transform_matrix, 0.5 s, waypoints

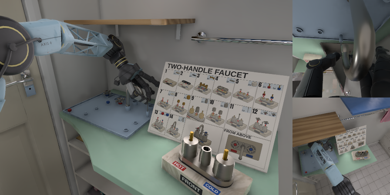R 835 60 921, 13 -61 -78, 99 15 5, 5, tips 0 -15 175, 30 108 170, 0 13 177, -30 106 170. Camera 249 -393 1250, 72 56 -40, 61 -79 -1
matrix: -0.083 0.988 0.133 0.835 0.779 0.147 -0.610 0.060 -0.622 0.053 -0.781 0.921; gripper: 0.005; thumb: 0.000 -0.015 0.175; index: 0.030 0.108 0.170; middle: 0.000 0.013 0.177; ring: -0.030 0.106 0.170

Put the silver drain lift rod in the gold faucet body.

matrix: -0.083 0.988 0.132 0.828 0.779 0.147 -0.610 0.058 -0.622 0.053 -0.781 0.957; gripper: 0.000; thumb: 0.000 0.011 0.160; index: 0.030 0.100 0.174; middle: 0.000 -0.027 0.152; ring: -0.030 0.095 0.176
